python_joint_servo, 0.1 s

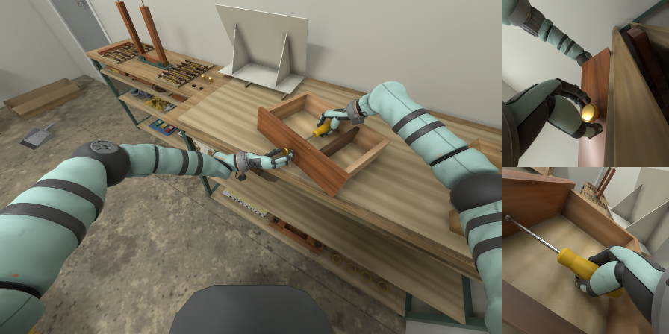R joints 63 54 -37 68 110 -76 8, 644 -256 39, -13 18 -97, 83 56 -1, 0, tips 13 34 103, 19 43 103, 4 41 103. L joints 85 31 -104 75 41 66 -62, 535 -106 60, 58 -81 -1, 72 52 -46, 39, tips 12 -13 104, 20 -65 106, 5 -65 106. Torso joints 193. Base. Head 0 42. Camera 176 -2 464, 60 0 -80, 0 -100 0
right.servo_j([1.107, 0.936, -0.645, 1.194, 1.917, -1.321, 0.135])
right.gripper.move(0.000)
right.move_thumb(0.013, 0.034, 0.103)
right.move_index(0.019, 0.043, 0.103)
right.move_middle(0.004, 0.041, 0.103)
left.servo_j([1.480, 0.537, -1.814, 1.302, 0.719, 1.158, -1.085])
left.gripper.move(0.039)
left.move_thumb(0.012, -0.013, 0.104)
left.move_index(0.020, -0.065, 0.106)
left.move_middle(0.005, -0.065, 0.106)
torso.move(0.193)
base.move(0.000, 0.000, 0.000)
head.move(-0.001, 0.732)

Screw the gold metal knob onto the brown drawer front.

right.servo_j([1.106, 0.935, -0.646, 1.197, 1.916, -1.320, 0.134])
right.move_thumb(0.018, 0.048, 0.098)
right.move_index(0.017, 0.033, 0.100)
left.servo_j([1.352, 0.469, -1.735, 1.244, 0.800, 1.340, -0.920])
left.move_thumb(0.013, -0.013, 0.104)
left.move_middle(0.005, -0.064, 0.105)
